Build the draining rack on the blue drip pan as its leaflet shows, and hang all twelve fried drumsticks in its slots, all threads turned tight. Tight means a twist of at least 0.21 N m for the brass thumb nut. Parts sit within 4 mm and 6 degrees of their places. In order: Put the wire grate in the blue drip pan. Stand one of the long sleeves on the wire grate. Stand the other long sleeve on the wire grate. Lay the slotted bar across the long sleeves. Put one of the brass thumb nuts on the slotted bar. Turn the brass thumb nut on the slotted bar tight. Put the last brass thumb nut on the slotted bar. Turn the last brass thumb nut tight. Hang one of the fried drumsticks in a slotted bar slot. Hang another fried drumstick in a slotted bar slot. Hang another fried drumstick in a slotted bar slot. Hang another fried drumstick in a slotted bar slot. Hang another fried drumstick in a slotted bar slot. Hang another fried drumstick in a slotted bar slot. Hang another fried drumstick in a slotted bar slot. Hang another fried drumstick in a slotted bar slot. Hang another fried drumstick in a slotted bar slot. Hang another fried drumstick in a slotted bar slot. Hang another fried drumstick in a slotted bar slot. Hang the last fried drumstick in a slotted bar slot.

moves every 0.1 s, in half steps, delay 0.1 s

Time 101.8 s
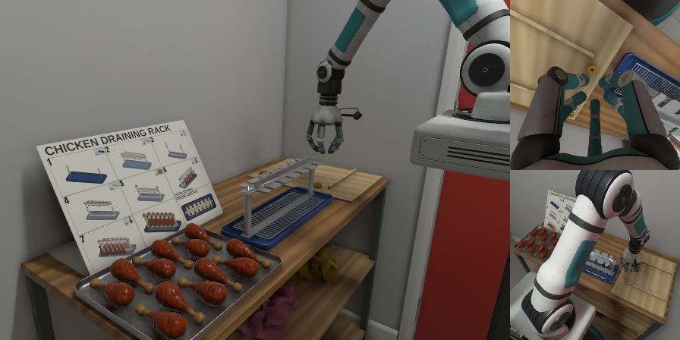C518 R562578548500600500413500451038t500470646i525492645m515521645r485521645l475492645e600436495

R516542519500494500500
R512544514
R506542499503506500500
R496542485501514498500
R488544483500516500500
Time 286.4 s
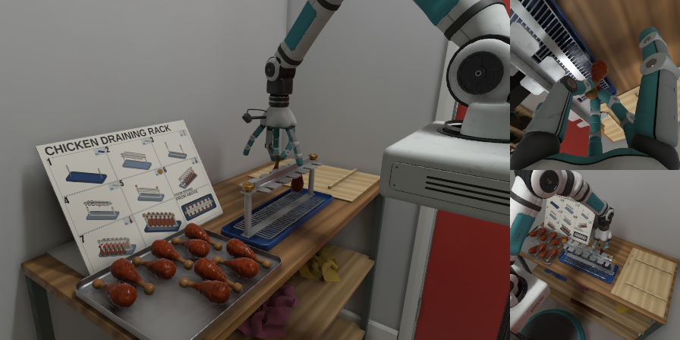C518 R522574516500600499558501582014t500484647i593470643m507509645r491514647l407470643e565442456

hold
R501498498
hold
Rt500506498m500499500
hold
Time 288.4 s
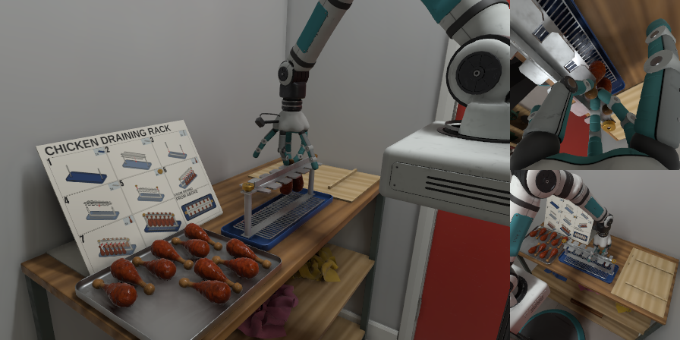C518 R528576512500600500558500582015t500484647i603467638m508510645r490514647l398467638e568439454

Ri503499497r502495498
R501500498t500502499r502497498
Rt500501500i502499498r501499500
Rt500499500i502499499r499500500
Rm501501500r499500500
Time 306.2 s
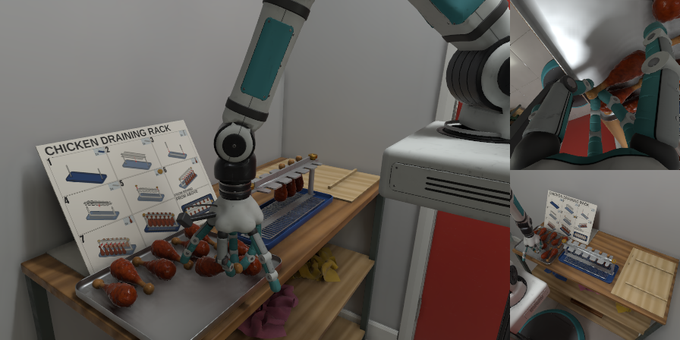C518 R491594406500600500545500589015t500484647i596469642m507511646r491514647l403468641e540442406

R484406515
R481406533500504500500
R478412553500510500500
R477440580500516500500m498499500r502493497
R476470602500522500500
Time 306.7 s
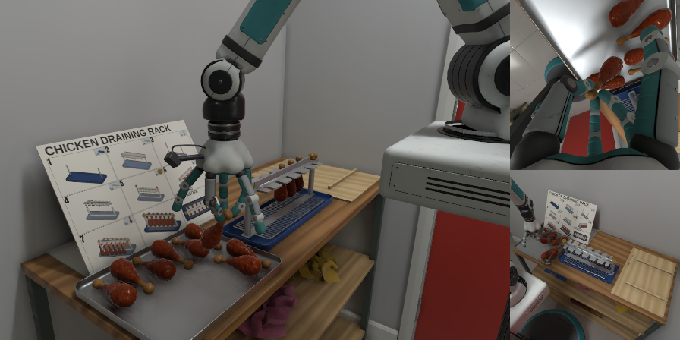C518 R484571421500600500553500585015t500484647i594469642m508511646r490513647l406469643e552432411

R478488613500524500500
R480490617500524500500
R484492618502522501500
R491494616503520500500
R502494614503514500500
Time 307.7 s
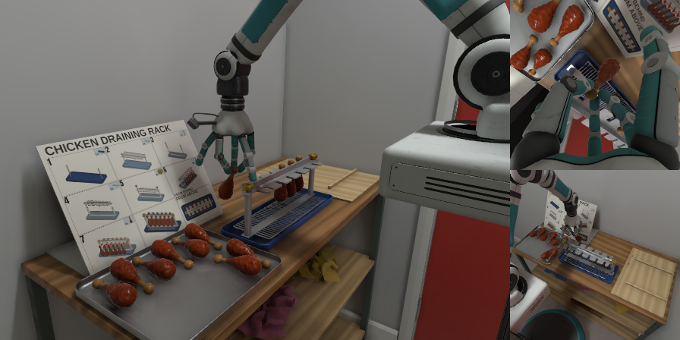C518 R491570478500600500561500579015t500484647i594469642m508511646r489513647l406469643e554438437

R571510585500490500500
R562510581t499507496m500500499r505493496
R549512554
R538514526
R522508507t499506497m499500500r504494497
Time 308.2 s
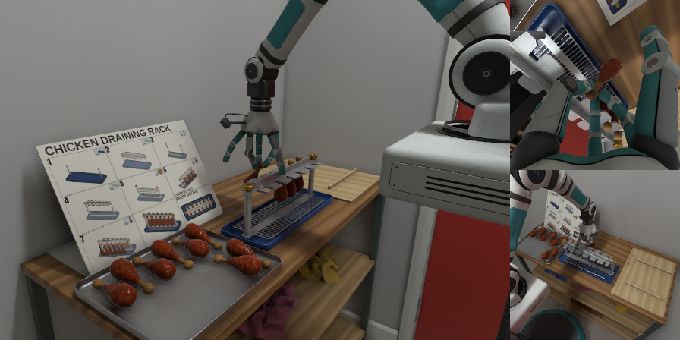C518 R506574495500600499558501582015t500484646i594469642m508511646r490514647l406469643e559439446

hold
hold
Rt499506497r504492496
R503498500m500499500r503493497
R510498493t499504498i501500500m500500501r503494497l499500499
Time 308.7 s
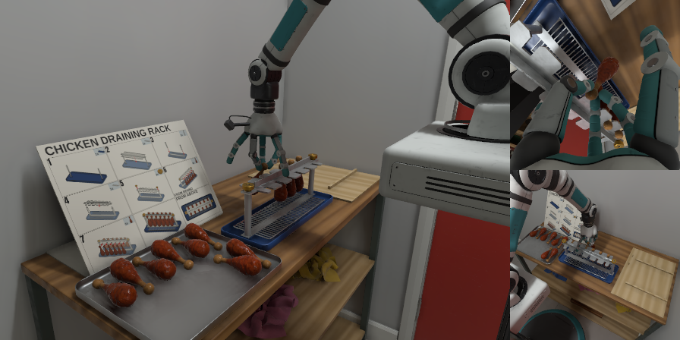C518 R507575495500600500558500582016t500485646i594469642m508512646r490514647l406469643e559439446

R518498486i503499499l497499498
R522498484t500503498i504499498m499498498r503495497l495499497
R521498486t500503499i505499497l494498497
R518504489i505499497r503496498l495498497
R514506491i504498497m501500500r502496498l496498497
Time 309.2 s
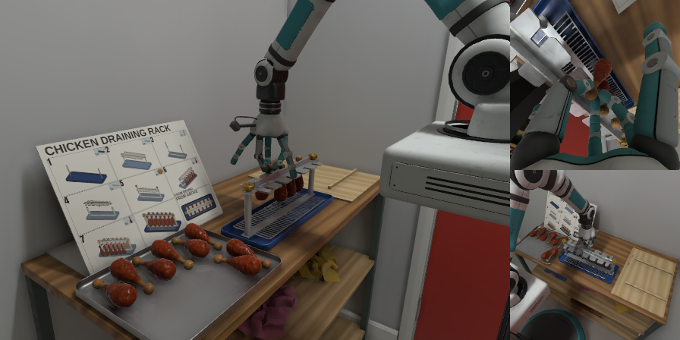C518 R512575492500600500558500582016t500483647i600468640m508511645r490514647l400468639e561437444

R509504494i504499497m501501501l497499498
Ri503499498l497499498
Rt500503498i503499498m499499500l497499498
hold
Rt500502499m499499500r501497499
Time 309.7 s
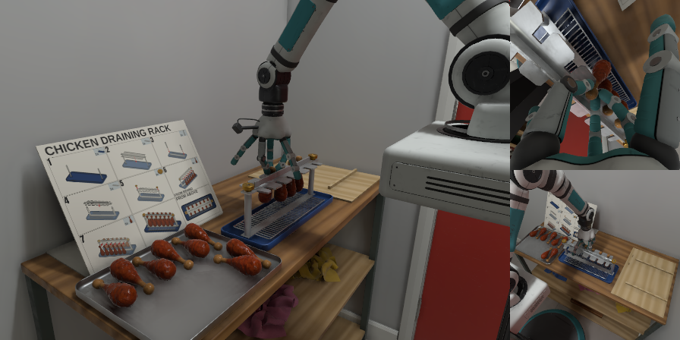C518 R513576491500600500558500582016t500483647i604466636m508511646r490514647l396466636e561437444

Rt500501500i499500500m500501500r500499500l500500501
Rt500500501m501501500r500501500l501500501
Rt500499500r499501500
Rm501502500r499501500
Rt500498500m501502500r499501500l503501501
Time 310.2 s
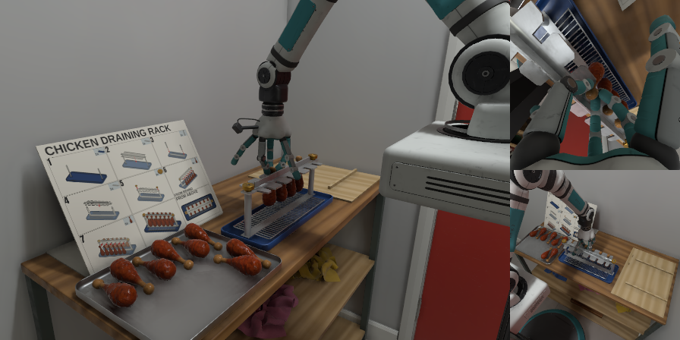C518 R513576491500600500558500582018t500483647i603466637m509512646r490515647l400467640e561437444

Rt500496500m502503500r498503500l502501501
Rt500496500m502503500r497503500l495499496
Rt500496500m502502500r497503500l493498495
Rt500497500
R503494500r500501500l494498495
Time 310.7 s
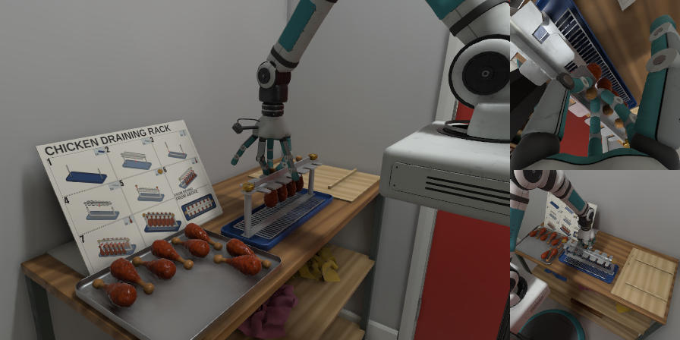C518 R513576491500600500558500582026t500478647i603466637m511515646r487518647l402468641e561437444

R503474500
R498454493t500501500i504499498m500501500r501499500l493498494
R481464458500504500500t500502500i506498496r501498500l490497493
R463482423500506500500i507498495l491497493
R451490399500500500500i505499496
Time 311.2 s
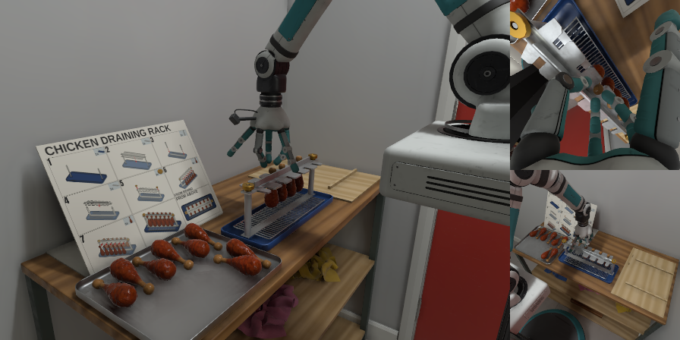C518 R508569482500600500560500580025t500479647i609465633m512516646r488517647l396466637e563432437

R448490389500494500500i504499497l495499496
R449490387500490500500l496499497
R450496386500490500500l496499497
R451516389499496502500l496499496
R452536394497502500500l496498496
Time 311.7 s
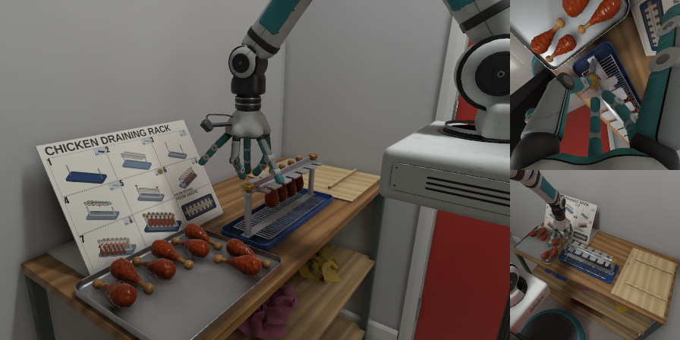C518 R494569451500600501555499584025t500479647i612464630m512516646r488517647l391465633e557431424

R454558404497510500500
R458574412499514502500l497499498
R467582428499514502500l496499496
R475582444499510502500
R487570468499506502500
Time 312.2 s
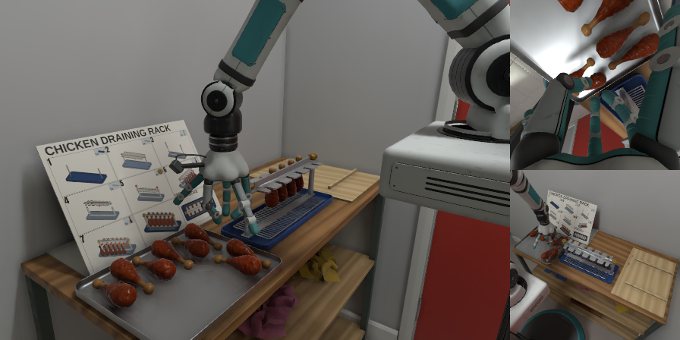C518 R483591427501600500563499577025t500479647i612464630m512516646r488517647l388464630e540442417

R497552488
R501526498
hold
hold
R504498501
R504502501
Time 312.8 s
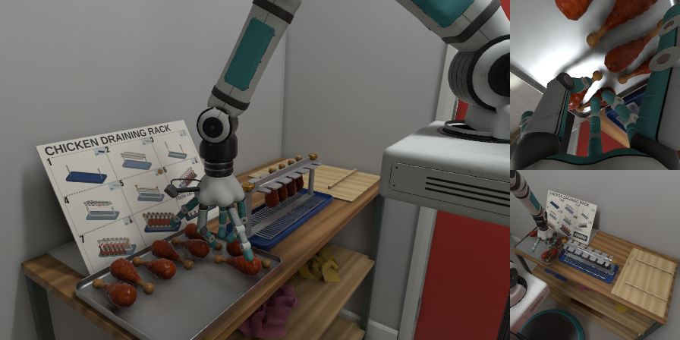C518 R483596427500600500564500577025t500479647i612464630m512516646r488517647l387463629e536447417

R504518501
R504534501500498500500
R503542500
R503540500
R503532500
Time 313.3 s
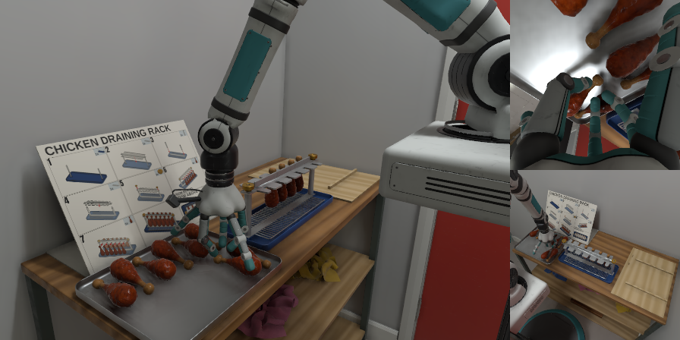C518 R483604427501600500563500578025t500479647i612464630m512516646r488517647l387463629e531453418

R502524501
R504512501
hold
R502498501
hold
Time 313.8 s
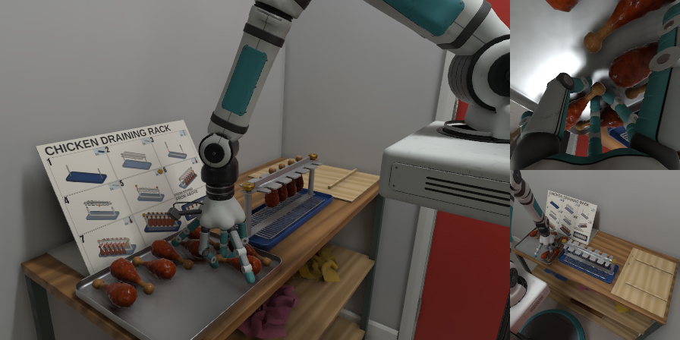C518 R483609427501600500563500578025t500479647i612464630m512516646r488516647l387463629e529455419

hold
R503498500t500503500m500499501r501498500
Rt500506500m498497501r503495500
hold
Rt500506500m496495500r503495500
Rt500502499m499498499r501499499
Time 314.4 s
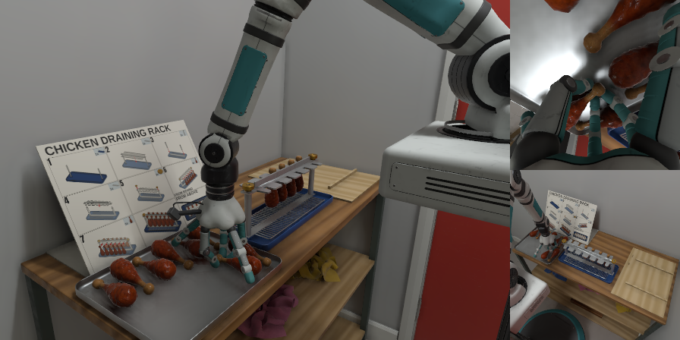C518 R483609427500600500563500578019t500483648i612464630m511515648r490513647l387463629e529455419

Rt500506497i499500501m497496497r503497498l502501502
Rt500508495i494502505m496494496r504495496l505502505
Rr503495497l506502505
R503494500i494502505r503495497l506502505
R503474500i494502505m496493497l506502505
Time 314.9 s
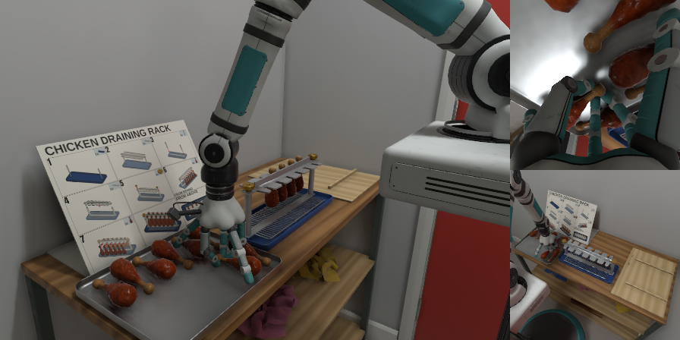C518 R483608427501600500563500578017t500485647i607465634m510515647r491513647l393465634e529455419

R506450499i494502505l506502505
R511426496t500507497i494502504m497493497l506502504
R519410492i494502504r501496498l506502504
R521402488i495501503l505501503
R520402490500496500500i495501503m498492496r499498500l506502504
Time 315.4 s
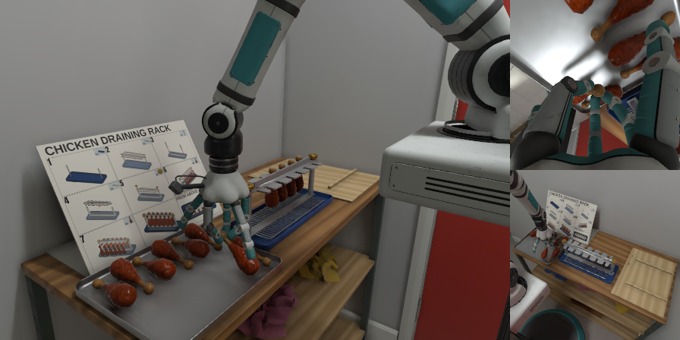C518 R486588425500600500563500578014t500485647i599468640m509515647r492510645l401468640e542441416

R513406502500480500500
R504414518500458500500i497501502m498492496r501500500l504501502
R494444535498440499500i497501501r502499499
R483476547498428499500
R476494552500424500500
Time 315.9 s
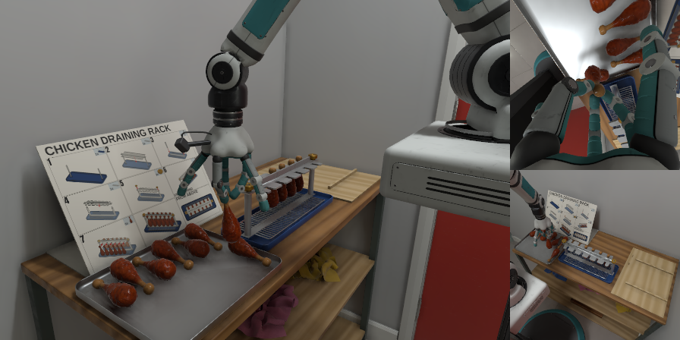C518 R485571431500600500525501597014t500485647i593469643m511515648r493509645l406469643e552433417

R476496552500422500500
R480494550500422500500
R481494548502424501500
R481494548502424501500
R484494548500422500500
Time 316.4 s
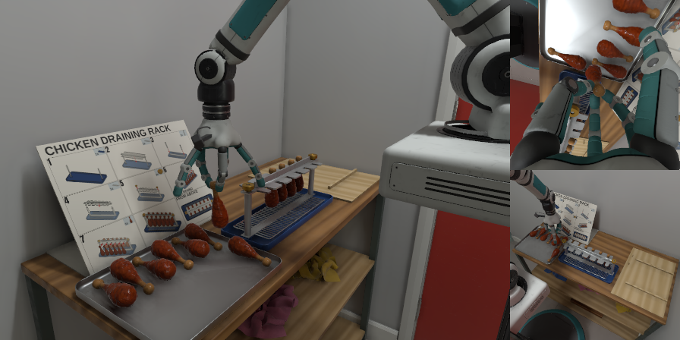C518 R479570445500600500453500588013t500485647i593470643m511514648r493509645l406469643e549436423

R488494546500422500500
R492494544502422501500
R501496543502422501500
R509496544500422500500
R520498550500422500500t500505497m495493496r502500499l501500500
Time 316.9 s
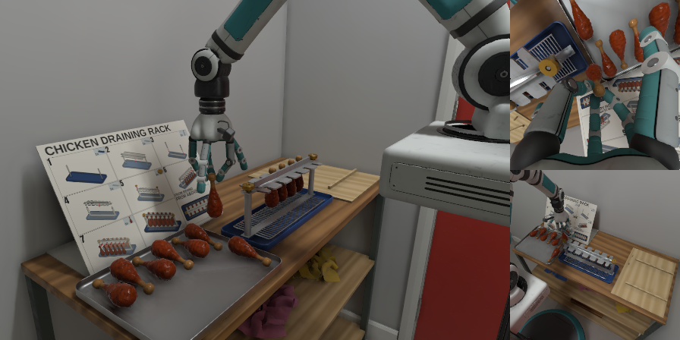C518 R477569457500600500406500533013t500485647i593470643m511514648r493509645l406469643e548439428

R531502553502422501500
R538504553502424501500
R544504555500424500500
R549506559500422500500
R552506561500422500500
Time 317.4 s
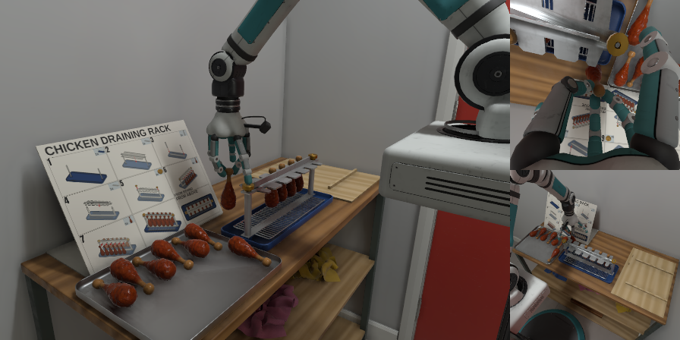C518 R488571474500600500411499455013t500485647i593470643m511515648r494509645l407469643e551439435

R553506557501426498500
R550508550503432500500
R542512531502450501500
R534512515500470500500m495492495r501500500
R519508504501484498500
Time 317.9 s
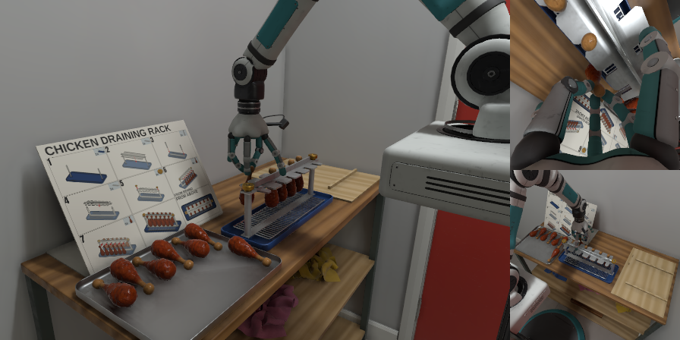C518 R498574484500600500440500420013t500485647i593470643m510515648r494509645l407469643e555438441

R507502500
R503498500500500500500
hold
hold
R508498493
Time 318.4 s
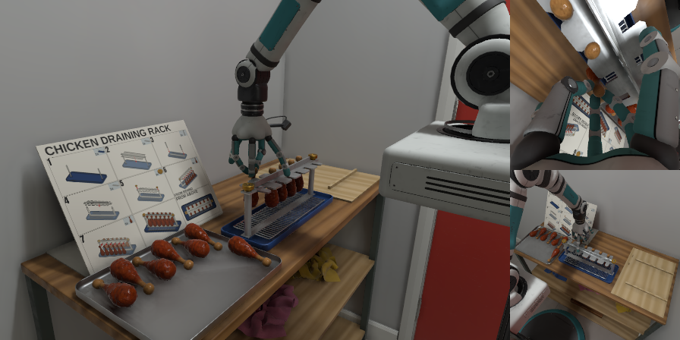C518 R499575484500600500442500418013t500485647i593470643m510514647r493509645l407469643e555438441

R514500488t500504498i502500499m496494496r501501500l498500499
R520500487t500503499i504499498m496494497l496499498
R521500488i505498497r500501501l494499497
R518500489i506498497m497495498l494498497
R516502489i505498497l495498497
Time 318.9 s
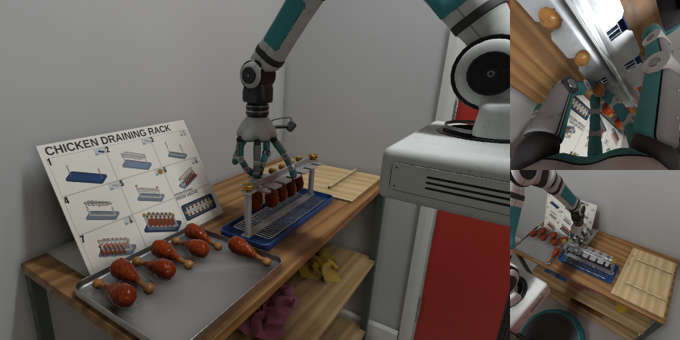C518 R503575481500600500442500418014t500484647i598468640m510514647r493510646l402468640e557437439

R510500493i505499497l496498497
Ri503499498l496499498
Ri503499498l497499498
hold
Ri502499499l499500499
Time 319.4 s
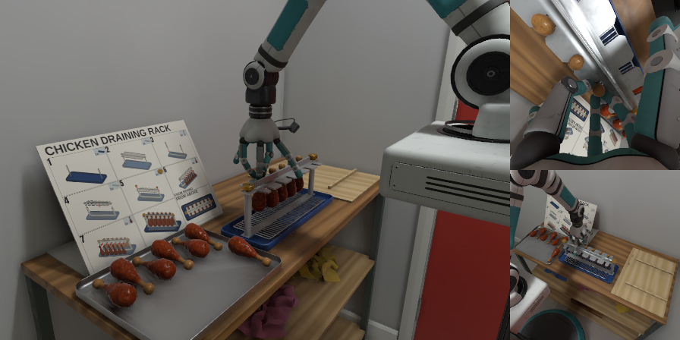C518 R504576480500600500442500418015t500484647i603467637m510515648r493510646l397466637e558436439

Ri502499499
hold
Ri502500498
Ri503499497r499500500
hold
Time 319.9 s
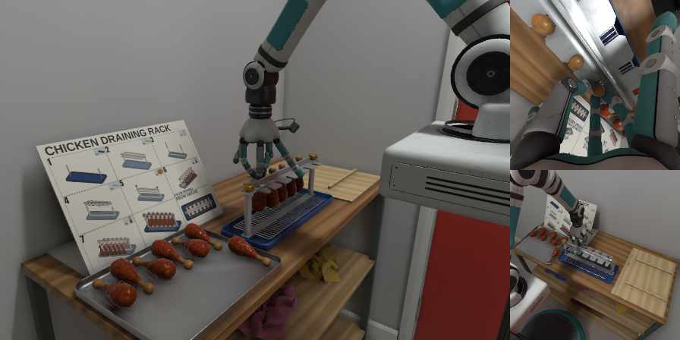C518 R504576480500600500442500418015t500484647i605466636m510515648r493510646l396466636e558436439

hold
hold
hold
hold
hold
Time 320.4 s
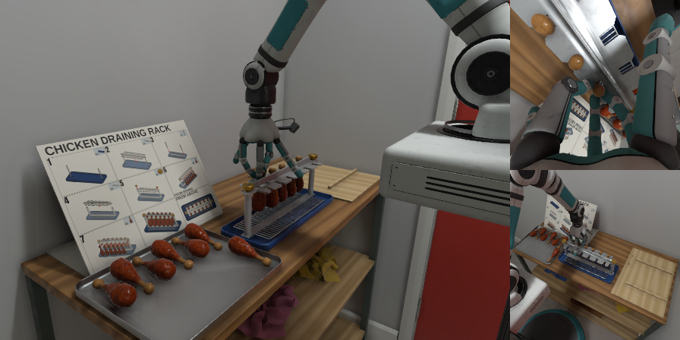C518 R504576480500600500442500418015t500484647i604466637m510515648r492510646l396466636e558436439

hold
hold
hold
hold
hold
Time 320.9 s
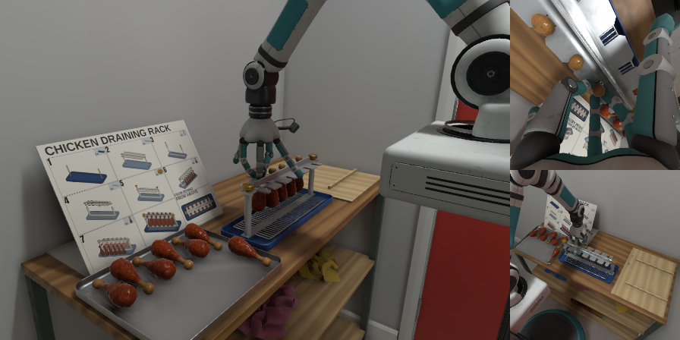C518 R504576480500600500442500418015t500484647i604466637m510515648r492510646l396466636e558436439

hold
Rm498495498l499499499
hold
hold
Rt500502499i503499497m499496498
